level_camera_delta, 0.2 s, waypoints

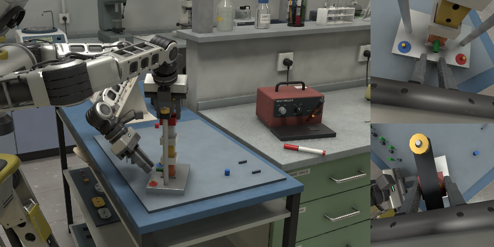R -45 384 1127, 5 92 38, 99 0 -12, 44. L -108 553 1139, 67 74 -10, -12 -2 -99, 22. Base. Camera 607, 0 34 94, 100 0 0

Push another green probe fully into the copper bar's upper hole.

R500506500499500501491 L480496517502501511500 B500500500
